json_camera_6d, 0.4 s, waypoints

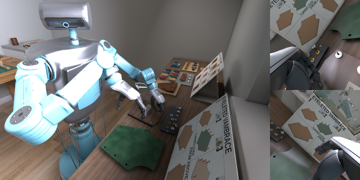R -19 88 592, -1 87 49, 90 21 -37, 96, tips 15 -12 123, 21 106 124, 4 106 125. L 130 126 854, 0 87 49, -67 -36 64, 0, tips 18 -36 106, 19 -54 108, 7 -44 64. Base. Camera 569, 1 -87 -49
{"right": {"position": [-0.019, 0.088, 0.592], "rotation": [0.431, -0.435, 0.791, 0.902, 0.215, -0.374], "gripper": 0.096, "thumb": [0.015, -0.012, 0.123], "index": [0.021, 0.106, 0.124], "middle": [0.004, 0.106, 0.125]}, "left": {"position": [0.130, 0.126, 0.854], "rotation": [-0.738, 0.327, -0.590, -0.674, -0.364, 0.642], "gripper": 0.000, "thumb": [0.018, -0.036, 0.106], "index": [0.019, -0.054, 0.108], "middle": [0.007, -0.044, 0.064]}, "base": [0.000, 0.000, 0.000]}

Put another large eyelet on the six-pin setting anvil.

{"right": {"position": [-0.019, 0.088, 0.592], "rotation": [0.431, -0.435, 0.791, 0.902, 0.214, -0.374], "gripper": 0.096, "thumb": [0.015, -0.012, 0.123], "index": [0.021, 0.106, 0.124], "middle": [0.004, 0.106, 0.125]}, "left": {"position": [0.039, 0.122, 0.863], "rotation": [-0.861, 0.242, -0.448, -0.509, -0.430, 0.746], "gripper": 0.000, "thumb": [0.018, -0.039, 0.104], "index": [0.020, -0.051, 0.106], "middle": [0.007, -0.044, 0.065]}, "base": [0.000, 0.000, 0.000]}
